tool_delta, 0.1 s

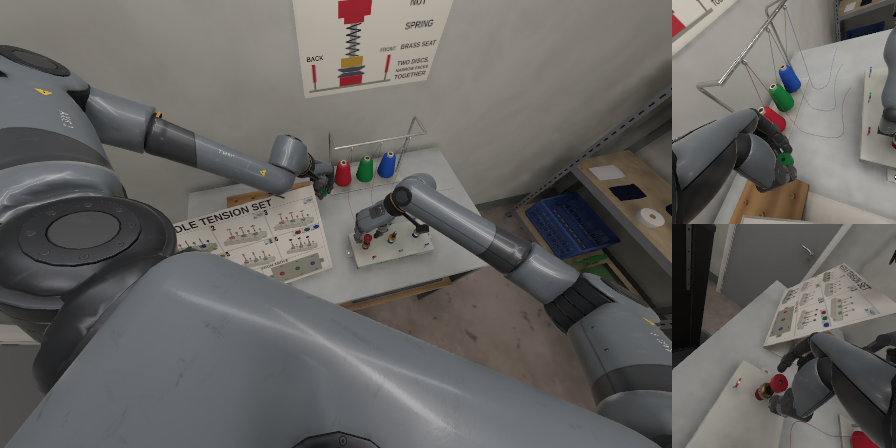R 98 635 295, 1 100 -1, -99 1 -15, 21, tips 17 21 123, 26 73 125, 6 44 75, -13 40 67. L -39 579 422, 1 98 -18, -50 -15 -85, 17, tips 17 -29 124, 25 -62 124, 6 -63 124, -13 -42 56. Base. Head 22 62. Camera 741, 0 88 47, 100 0 0

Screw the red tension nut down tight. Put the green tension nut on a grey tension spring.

R499500501500500500501t500500500i500500500m500500500r500500500 L499499501500500500485t502487496i499506498m500507497r500500501 B500500500
